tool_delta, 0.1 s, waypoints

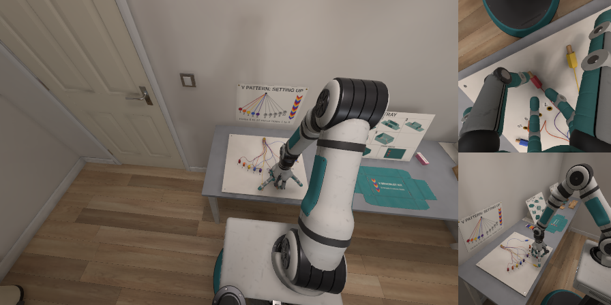R 271 840 404, 1 99 -11, -9 11 99, 38, tips 0 -27 147, 112 -37 130, 16 22 146, -16 22 147, -112 -37 129. Base. Camera 1703, 0 81 59, 100 0 0

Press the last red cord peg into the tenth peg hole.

R500503521500500499501t500499500i500500500m500501501r500500499l500500500 B500500500
